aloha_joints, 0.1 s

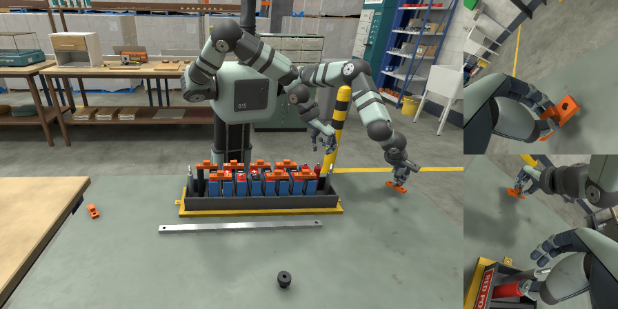R joints 135 -7 61 104 33 1 -20, 429 144 169, 4 -1 -100, 69 72 2, 28, tips 13 19 104, 20 59 105, 6 60 105, -8 34 55. L joints 112 16 16 70 68 -24 56, 530 414 48, 1 0 -100, 25 -97 0, 9, tips 13 -28 105, 20 -49 105, 5 -50 105, -9 -36 47. Torso joints 786. Base. Camera 1094 -395 572, -84 28 -47, 31 95 2
[1.961, 0.271, 0.284, 1.215, 1.178, -0.420, 0.973, 0.11, 0.013, -0.028, 0.105, 0.020, -0.049, 0.105, 0.005, -0.050, 0.105, -0.009, -0.036, 0.047, 2.357, -0.118, 1.063, 1.817, 0.575, 0.023, -0.347, 0.34, 0.013, 0.019, 0.104, 0.020, 0.059, 0.105, 0.006, 0.060, 0.105, -0.008, 0.034, 0.055, 0.786, 0.000, 0.000, 0.000]

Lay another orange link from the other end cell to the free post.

[1.962, 0.272, 0.284, 1.216, 1.179, -0.420, 0.974, 0.00, 0.015, -0.047, 0.098, 0.018, -0.040, 0.102, 0.005, -0.043, 0.101, -0.009, -0.036, 0.046, 2.442, -0.168, 0.969, 1.827, 0.448, -0.003, -0.282, 0.34, 0.013, 0.018, 0.104, 0.020, 0.058, 0.105, 0.006, 0.060, 0.105, -0.008, 0.034, 0.054, 0.786, 0.000, 0.000, 0.000]
